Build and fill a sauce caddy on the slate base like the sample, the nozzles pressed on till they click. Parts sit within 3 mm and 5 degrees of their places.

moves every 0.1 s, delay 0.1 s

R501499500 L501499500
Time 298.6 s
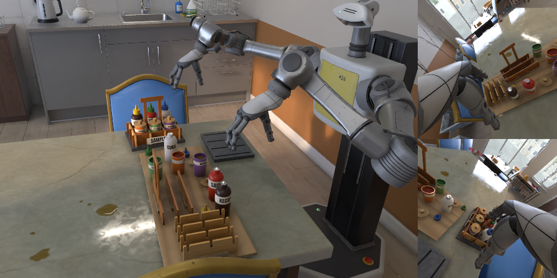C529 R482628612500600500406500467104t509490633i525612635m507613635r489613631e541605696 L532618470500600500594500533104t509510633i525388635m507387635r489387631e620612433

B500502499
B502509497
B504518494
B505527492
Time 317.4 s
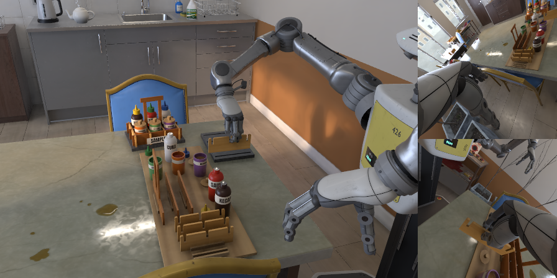C529 R527650534501600491526491404000t517542633i526557635m507557634r489547560e584574603 L552603360500600500594500465104t509510633i525388635m507387635r489387631e633608311

R507523553t505546471
R508524553t505545471
R508525552t505545471
R508526548t505545471
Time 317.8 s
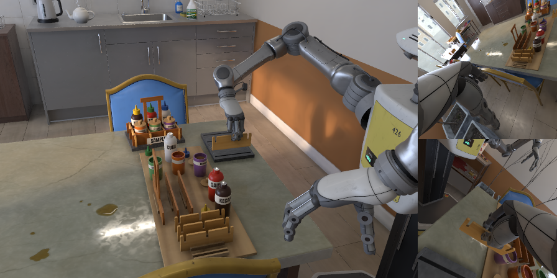C529 R531659553502600491526491404000t517542633i526557635m507557634r489547560e593579609 L552603360500600500594500465104t509510633i525388635m507387635r489387631e632608311

R507526544500500499500t505545471
R505525532t505545471
R503523520t504545471
R502519510t504545471
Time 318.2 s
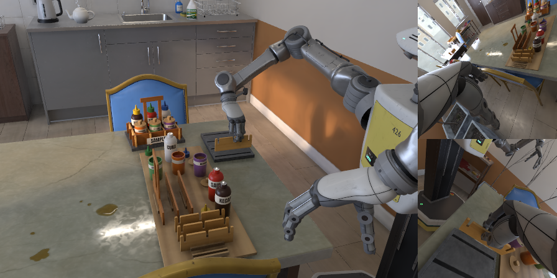C529 R533671567503599490526490404000t517542633i526557635m507557634r489547560e595583611 L552603360500600500594500465104t509510633i525388635m507387635r489387631e632608311

R502513504t504545471
R501507501t504545471
Rt504545471
Rt504545471
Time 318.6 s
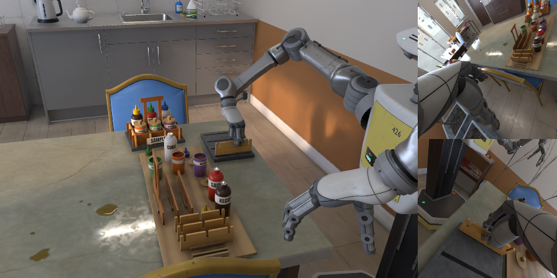C529 R533674568503600491526490404000t517542633i526557635m507557634r489547560e594584611 L552603360500600500594500465104t509510633i525388635m507387635r489387631e632608311

Rt504545471i494475486
Rt504545471
Rt504545471i494475486
R501499499t504545471
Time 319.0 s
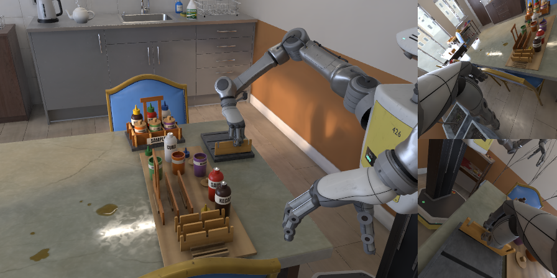C529 R533673568503600491526490404000t517542633i524557635m507557634r489547560e594584611 L552603360500600500594500465104t509510633i525388635m507387635r489387631e632607311

Rt504545471
Rt504545472
Rt504545472
Rt503545472
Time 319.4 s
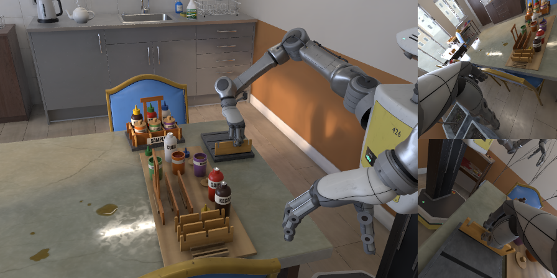C529 R533673568503600491526490404000t517542633i525557635m507557634r489547560e594584611 L552603360500600500594500465104t509510633i525388635m507387635r489387631e632607311

Rt503545471
Rt503545472
R501500499t503545472
R501501499500499500500t503545472
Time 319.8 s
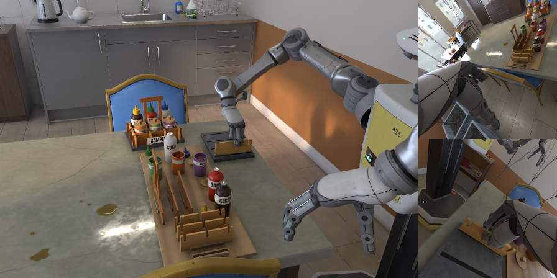C529 R533674567503600491526490404000t517542633i525557635m507557634r489547560e594584611 L552603360500600500594500465104t509510633i525388635m507387635r489387631e632607311

Rt503545472
R501500500500499500500t503545472
Rt503545472
Rt503545472
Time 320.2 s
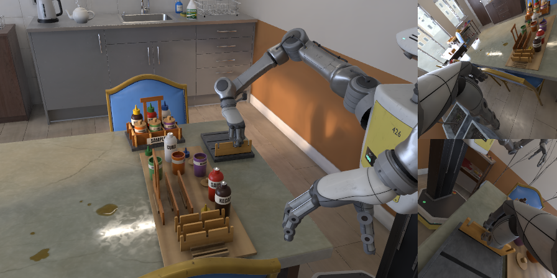C529 R533674567503600491527490404000t517542633i525557635m507557634r489547560e593584611 L552603360500600500594500465104t509510633i525388635m507387635r489387631e632607311

Rt503545472
Rt503545472
Rt503545472
R501500500t502545472
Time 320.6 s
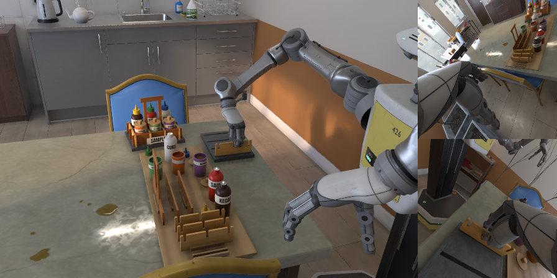C529 R533674567503600491527490404000t517542633i525557635m507557634r489547560e593584611 L552603360500600500594500465104t509510633i525388635m507387635r489387631e632607311

R501501500t502545472
R501503500t502545472
R501504500t502545472
R501505500t502545472
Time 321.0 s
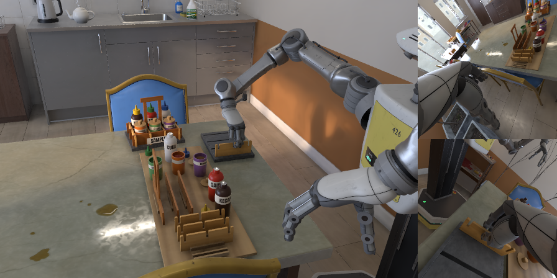C529 R533676567503600491527490404000t517542633i525557635m507557634r489547560e593585611 L552603360500600500594500465104t509510633i525388635m507387635r489387631e632607311

R501503500t502545472
Rt502545472
Rt502545472
Rt502545472
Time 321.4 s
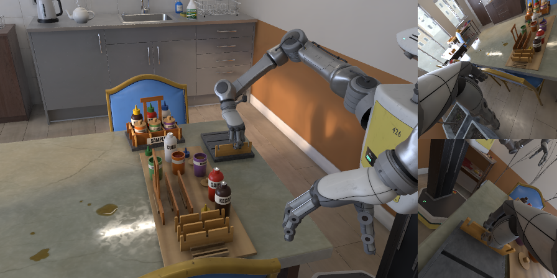C529 R534676567503600491527490404000t517542633i525557635m507557634r489547560e593585611 L552603360500600500594500465104t509510633i525388635m507387635r489387631e632607311

Rt502545472
Rt499525489i497487494m499488493
Rt500499500i500499500m500499500
Ri500501500m500501500
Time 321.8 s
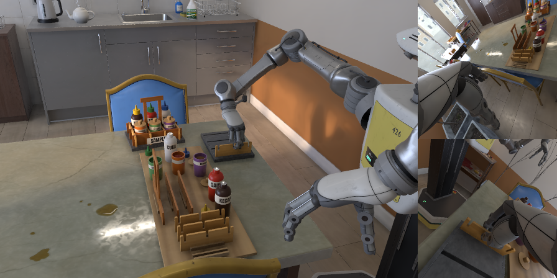C529 R534676567503600491527490404001t517541633i524558635m507558635r489547560e593585610 L552603360500600500594500465104t509510633i525388635m507387635r489387631e632607311

hold
Rt500501500i500501500m500501500
R500500500t500500499i500501500m500501500
Rt499496500i500505500m500505500
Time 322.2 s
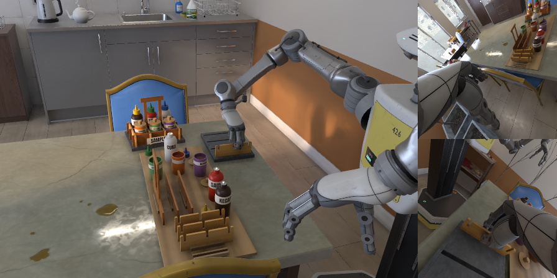C529 R533677568503600491527490404005t517539633i525560635m507560635r489547560e592585610 L552603360500600500594500465104t509510633i525388635m507387635r489387631e632607311

Rt499495500i500506500m499507500r500498505
Rt499496501i501505500r500497507
Rt500499501m500502500r500497507
R501495500r500499506
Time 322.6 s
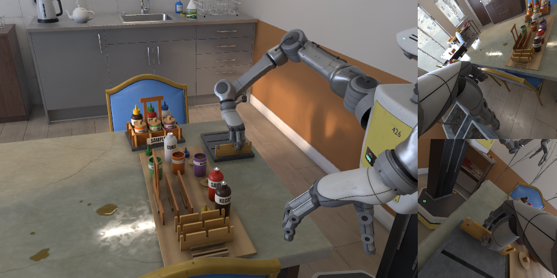C529 R533677568503600491527490404015t516535634i526566635m507566635r489543568e592585610 L552603360500600500594500465104t509510633i525388635m507387635r489387631e632607311

R502488500
R501478498
R500470495r500500501
R498469486
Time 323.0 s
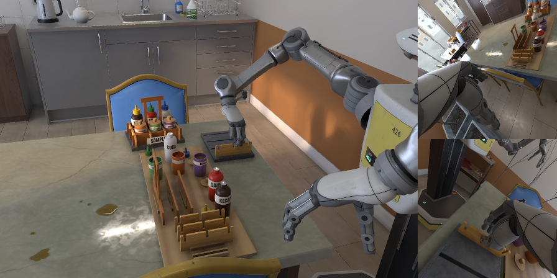C529 R533667566503600491527490404014t516535634i526566635m507566635r489544571e595583611 L552603360500600500594500465104t509510633i525388635m507387635r489387631e632607311

R497473472
R494478459
R492482450
R491485446500500500500
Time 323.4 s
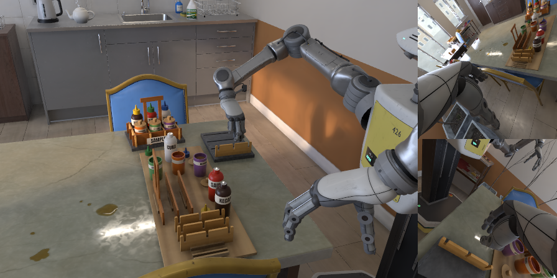C529 R529658549503600491527491404014t516535634i526566635m507566635r489544571e591580608 L552603360500600500594500465104t509510633i525388635m507387635r489387631e632607311

R492487444e472493482
R492488444
R492489444
R492491444500501501500
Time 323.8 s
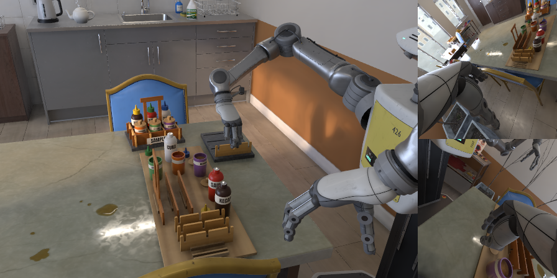C529 R525654525503600492527491404014t516535634i526566635m507566635r489544571e579578601 L552603360500600500594500465104t509510633i525388635m507387635r489387631e632607311

R491491443
R491491443
R491491443e468493465
R491492444
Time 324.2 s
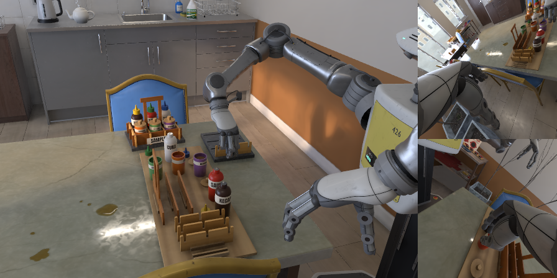C529 R520650501503600492527492404014t516535634i526566635m507566635r489544571e566575589 L552603360500600500594500465104t509510633i525388635m507387635r489387631e633607311

R491492444500500501500
R491494444
R491497443
R491500443
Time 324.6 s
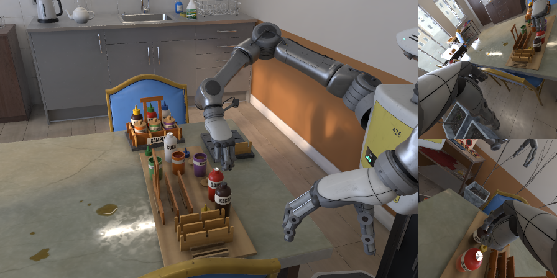C529 R515649478503600493527493404014t516535634i526566635m507566635r489544571e553574572 L552603360500600500594500465104t509510633i525388635m507387635r489387631e633607311

R490502444
R491508445
R491517447
R492525451500501501500
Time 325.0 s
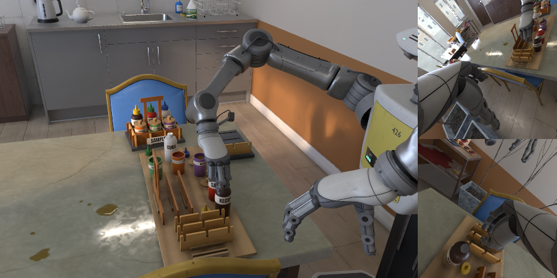C529 R510654455503600493527493404014t516535634i526566635m507566635r489544571e543577553 L552603359500600500594500465104t509510633i525388635m507387635r489387631e633607311

R492529455
R494530464
R496528476
R498523487
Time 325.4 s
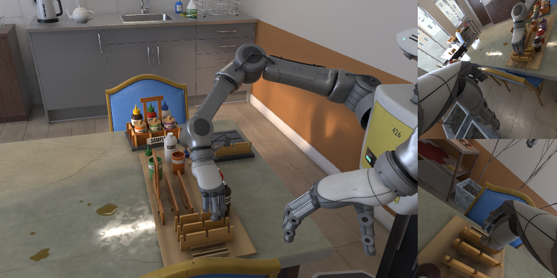C529 R507664442503600494526493404014t516535634i526566635m507566635r489544571e537586538 L552603359500600500594500465104t509510633i525388635m507387635r489387631e633607311

R499517494
R500511498
hold
hold
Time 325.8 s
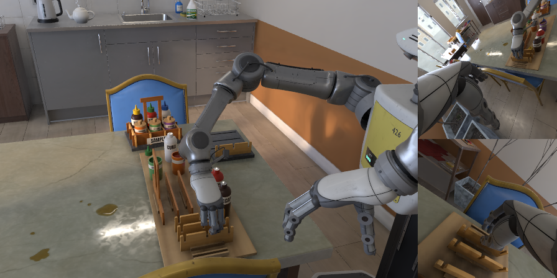C529 R507670440502600493526493404014t516535634i526566635m507566635r489544571e536590536 L552603359500600500594500465104t509510633i525388635m507387635r489387631e633607311

hold
hold
hold
R500499502
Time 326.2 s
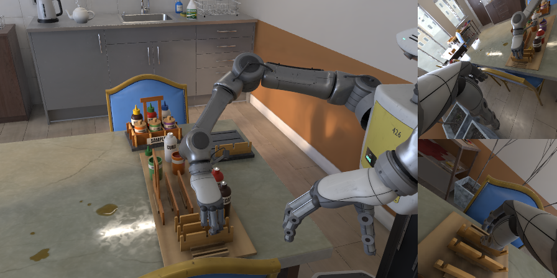C529 R507670440502600493526493404014t516535634i526566635m507566635r489544571e536590536 L552603359500600500594500465104t509510633i525388635m507387635r489387631e633607311

hold
R501499502
hold
hold
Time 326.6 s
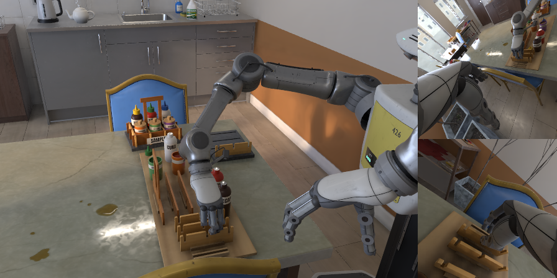C529 R507670440502600493526493404014t516535634i526566635m507566635r489544571e536590536 L552603359500600500594500465104t509510633i525388635m507387635r489387631e633607311

R501505501
R501511501
R501513501
R501510501
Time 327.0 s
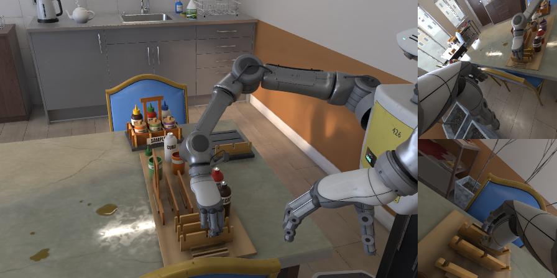C529 R507674440502600493526493404014t516535634i526566635m507566635r489544571e536593536 L552603359500600500594500465104t509510633i525388635m507387635r489387631e633607311

R501507501
R501505501
R501503501
hold
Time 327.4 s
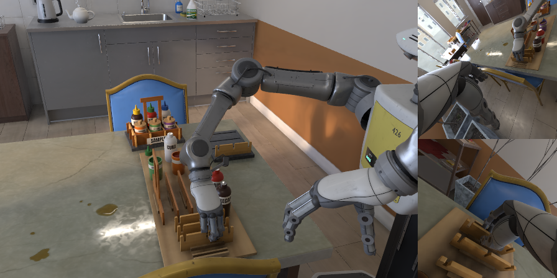C529 R507676440502600493526493404014t516535634i526566635m507566635r489544571e535594536 L552603359500600500594500465104t509510633i525388635m507387635r489387631e633607311

hold
hold
Rt500502500i500497500m500498500
Rt501504500i500496500m500496500
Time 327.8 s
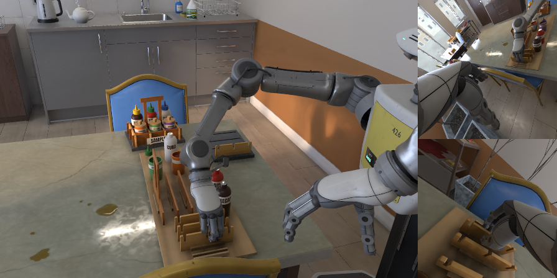C529 R507676440502600493526493404012t516536634i526564635m507565635r489544571e535594536 L552603359500600500594500465104t509510633i525388635m507387635r489387631e633607311

Ri500496500
Rt501504500i500495500m500496500
Ri500495500m500496500
Rt500503500i500495500m500496500
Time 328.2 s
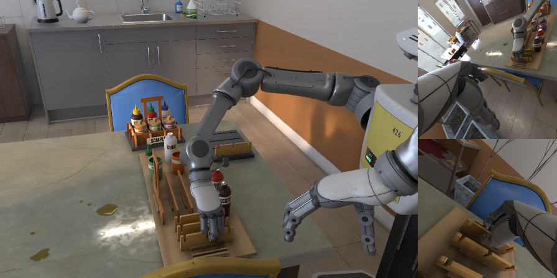C529 R507676440502600493526493404004t517539634i526559636m507560635r489544571e536594536 L552603359500600500594500465104t509510633i525388635m507387635r489387631e633607311

Rt500499500i499500500m500495500
Rt501510497i498495498m500496498
Rt504531485i496485493m499488492r500500498
Rt507548471i495477488m498480486r500500497
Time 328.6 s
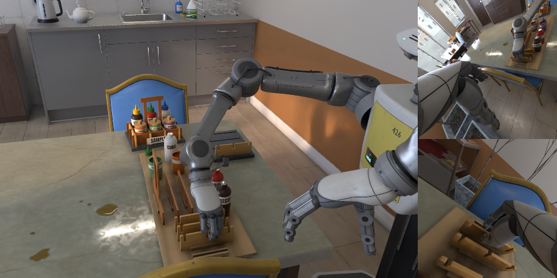C529 R507676440502600493526493404001t517541634i525558635m507558635r489544571e535594536 L552603359500600500594500465104t509510633i525388635m507387635r489387631e633607311

R501496501t508549468i494474486m497477485r500500497
R501491501t507548468i494473485r500500497
R501487501t507547469r500500497
R501484501t507547469r500500497
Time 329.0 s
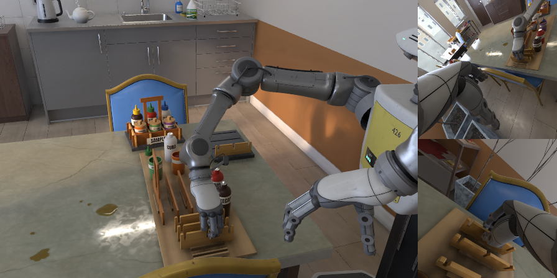C529 R507673440502600493526493404000t517543633i526558635m507558634r489544566e536593536 L552603359500600500594500465104t509510633i525388635m507387635r489387631e633607311

R501486501t507547469r500501497
R501492501t507547469r500501497
Rt507547469r500501497
Rt507547469m497476485r500501497
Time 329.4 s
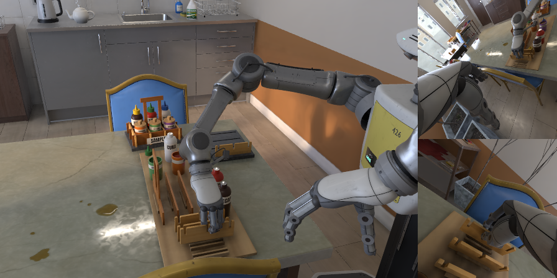C529 R507670440502600493526493404000t517543633i526558635m507558634r489545562e536590536 L552603359500600500594500465104t509510633i525388635m507387635r489387631e633607311

Rt507547469
R501495501t507547469r500501499
R501488501t507547468r500501499
R501479503t507547468
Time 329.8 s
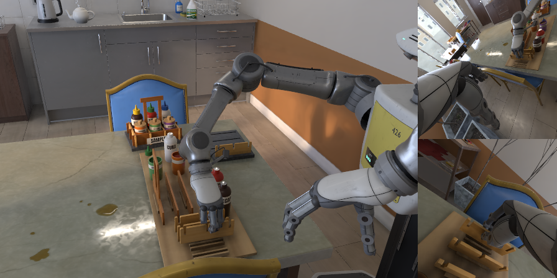C529 R507667440502600493526493404000t517543633i526558635m507558635r489546560e536589536 L552603359500600500594500465104t509510633i525388635m507387635r489387631e633607311

R501470505t507547469
R502464513t507547469m497476484
R503460525t507547469
R504461537t507547469
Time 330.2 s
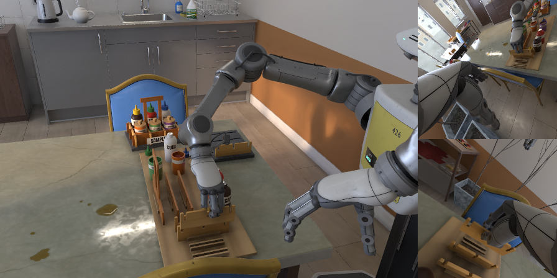C529 R508652447501600493526493404000t517543633i526558635m507558635r489546560e539580542 L552603359500600500594500465104t509510633i525388635m507387635r489387631e633607311

R504463545t507547469e514476534
R504469549t507547469e517479538
R505477552500499499500t507547469
R505486554t507547469
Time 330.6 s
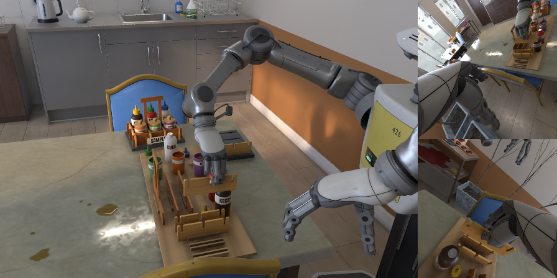C529 R510641464501600492526492404000t517543633i526558635m507558635r489546560e547571559 L552603360500600500594500465104t509510633i525388635m507387635r489387631e633608311

R505493557500500499500t507547469
R505498559t506547469
R506501560500500499500t506547469
R505503559t506547469
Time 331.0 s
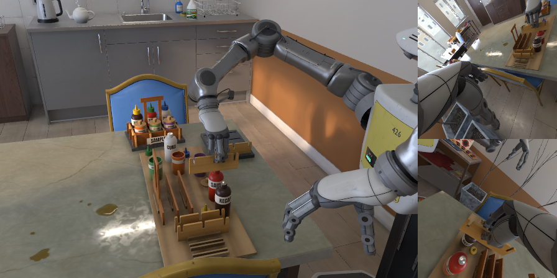C529 R512640488502600492526492404000t517543633i526558635m507558635r489546560e557571577 L552603360500600500594500465104t509510633i525388635m507387635r489387631e633608311

R505504558t506547469
R505506558500500499500t506547469e523505530
R506507558t506546469e524504528
R506507558t506546469
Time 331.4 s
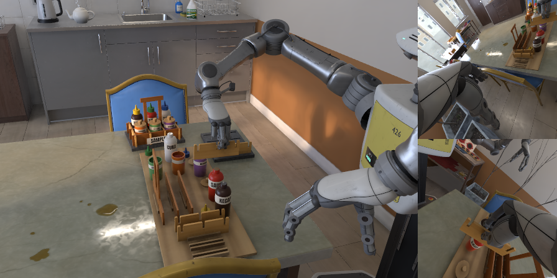C529 R515642511502600491526491404000t517543633i526558635m507558635r489546560e569573591 L552603360500600500594500465104t509510633i525388635m507387635r489387631e633608311

R505507558500499499500t506546470
R505509558t506546470
R505510557t506546470
R505512556t506546470
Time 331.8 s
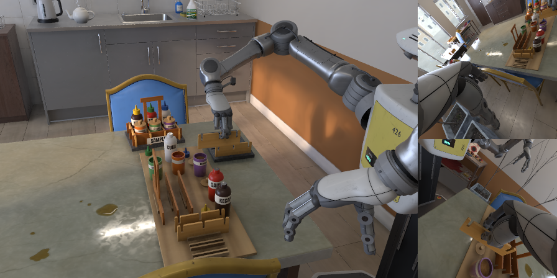C529 R518646538503599490527490404000t517543633i526558635m507558635r489546560e579576601 L552603360500600500594500465104t509510633i525388635m507387635r489387631e633608311

R505513557t506546470
R505514556500500499500t506546470e514506511
R505514556t506546470
R505514555t506546470
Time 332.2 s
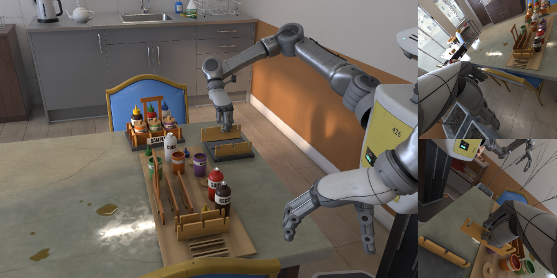C529 R521651558503599489526489404000t517543633i526558635m507558635r489546560e587579606 L552603360500600500594500465104t509510633i525388635m507387635r489387631e632608311

R505515556t506546470
R505517555t506546470
R505520554t506546470
R505523551500500499500t506546470
